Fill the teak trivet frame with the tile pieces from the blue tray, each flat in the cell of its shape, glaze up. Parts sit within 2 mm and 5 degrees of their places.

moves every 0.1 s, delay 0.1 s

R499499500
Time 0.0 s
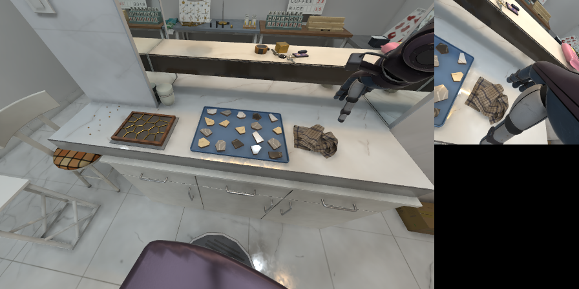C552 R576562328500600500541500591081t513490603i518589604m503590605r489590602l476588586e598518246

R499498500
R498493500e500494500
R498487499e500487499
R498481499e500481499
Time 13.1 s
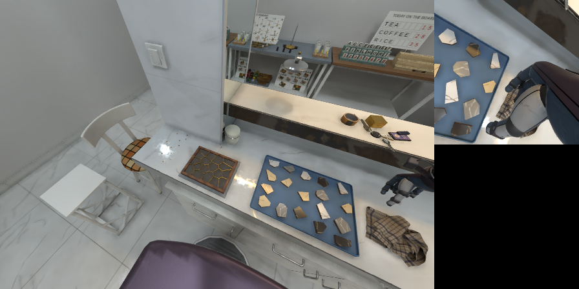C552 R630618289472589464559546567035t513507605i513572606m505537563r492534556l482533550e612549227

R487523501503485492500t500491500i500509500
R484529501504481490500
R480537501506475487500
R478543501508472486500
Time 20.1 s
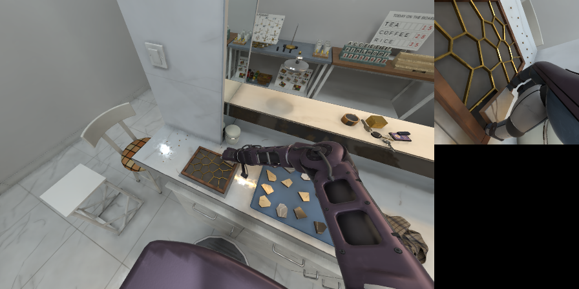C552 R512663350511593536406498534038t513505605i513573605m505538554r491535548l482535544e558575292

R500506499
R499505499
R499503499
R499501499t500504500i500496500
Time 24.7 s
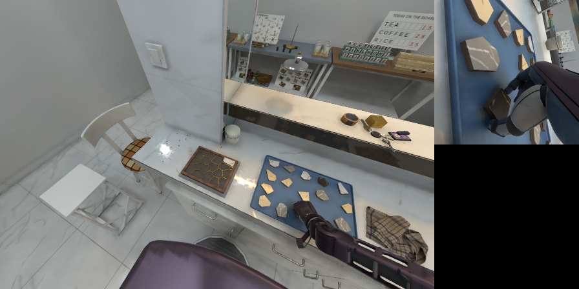C552 R584671290536592512474498597028t512511605i513567605m505537562r492534555l482533550e606584225

Ri500495500
Rt500501500i500498500
Rt501506499i501494499m500500499r500500499l500500499
Rt501508499i501493499m500500497r499500497l500500498
Rt501509499i501492499
R499499500i500492499m500500497l501500498
R499494500m500500497r500500498l501500498
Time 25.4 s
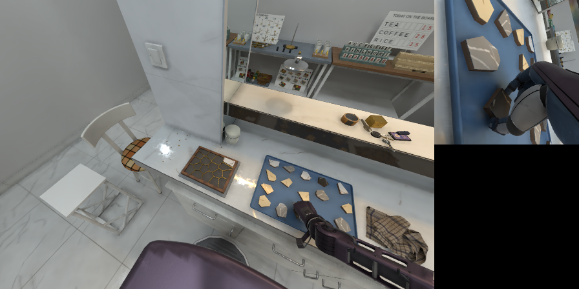C552 R584671290536592512474498597025t512513604i513564605m505537560r491534553l482533549e606584225

R497488501r500500498
R491479506500498500500i501492499m500500497r500500498l500500498
R483473512500496500500
R474475519500495500500t500508499m500500498r500501498l500500498
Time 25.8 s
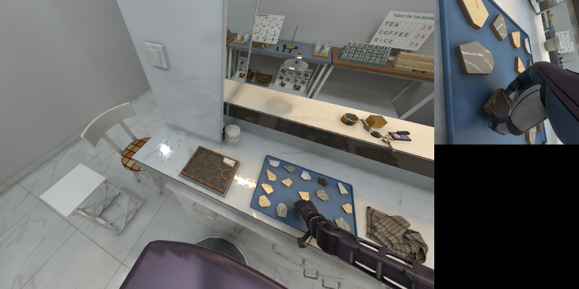C552 R584668290536592512474498597024t513513604i512564605m505537557r491534551l483533547e607582224

R466482525500494500500e497499528
R456490532500491500500e491506540
R450496537500490500500e485511547
R447499538500489500500e480512549
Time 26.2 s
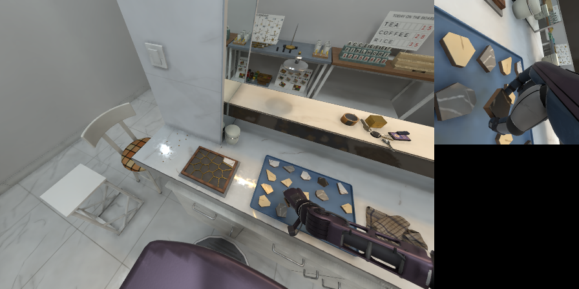C552 R573659299535592515466498594024t512513604i513564605m505537555r492535549l482533545e606582235

R446499538500489500500e476510550
R447499538501489500500e473508549
R447499538501489500500
R447499538500489500500
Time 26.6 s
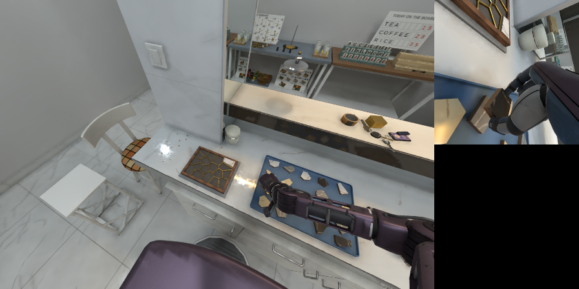C552 R551659314532593520452498588024t512513604i513564605m505537555r492535549l482533545e597586255

R446499538500489500500
R446499538500489500500e459499541
R447499538500490500500e456496538
R447499538501490500500e453496535
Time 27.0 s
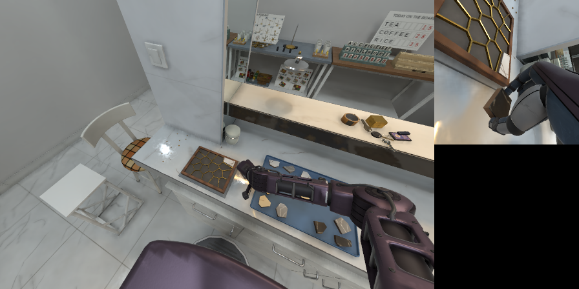C552 R527659332529593525438498578024t512513604i513564605m505537555r492535549l482533545e581587273

R447500537501489501500e450496531
R447501538501489501500e446498526
R449502537500489500500e443507517
R455506531500491500500e446513508
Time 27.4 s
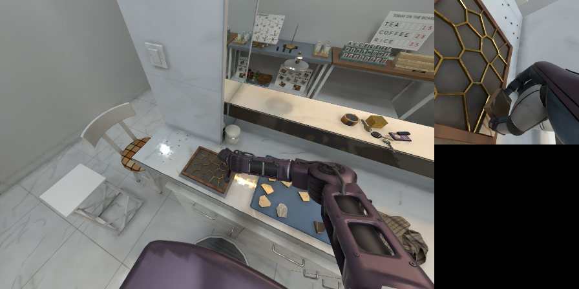C552 R505659348524593529427498568024t512513604i513564605m505537555r492535549l482533545e560586287

R464508524500493500500e451514503
R476507517501495500500e462512499
R485505511501497500500e473509497
R494503505
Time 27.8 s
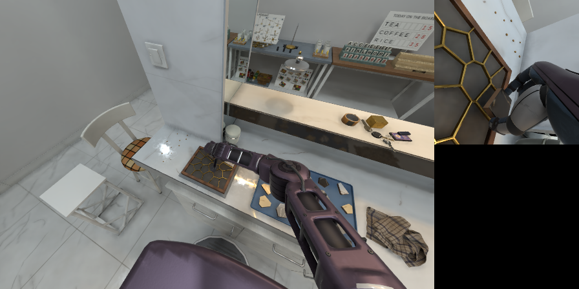C552 R490661359521593531420499560024t512513604i513564605m505537555r492535549l482533545e540590289

R498502501
hold
hold
hold
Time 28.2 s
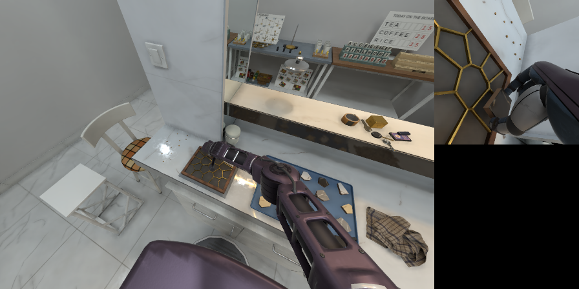C552 R488662361521592532419498559024t512513604i513564605m505537555r492535549l482533545e536592288

hold
hold
R500500498
hold
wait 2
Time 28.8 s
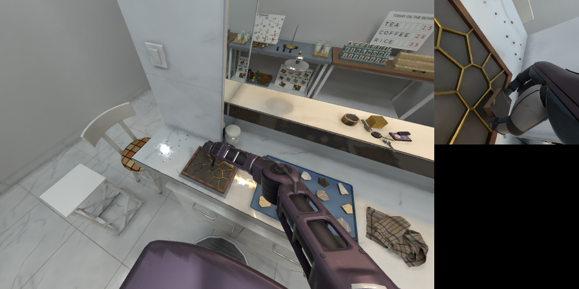C552 R488663361521592532419498559024t512513604i513564605m505537555r492535549l482533545e536592288

R500501499
R500503499500499500500
R500505499e498507496
R500505499e497508495
R500505499e496506496
